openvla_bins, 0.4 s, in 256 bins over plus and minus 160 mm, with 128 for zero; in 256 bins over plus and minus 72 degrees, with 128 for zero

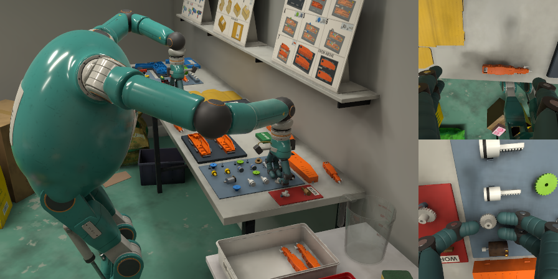R 216 128 1357, 2 92 39, -28 -37 89, 22, tips 0 -20 130, 12 19 130, -12 19 130. L -127 -169 1806, 1 92 40, 30 37 -88, 126, tips 0 75 145, 12 -74 147, -12 -74 147. Base. Camera 661, -2 -92 -39

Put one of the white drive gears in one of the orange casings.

128 129 129 128 128 128 25 128 133 128 128 124 128 128 124 128 128 128 128 128 128 128 255 128 128 128 128 128 128 128 128 128 128 128 128
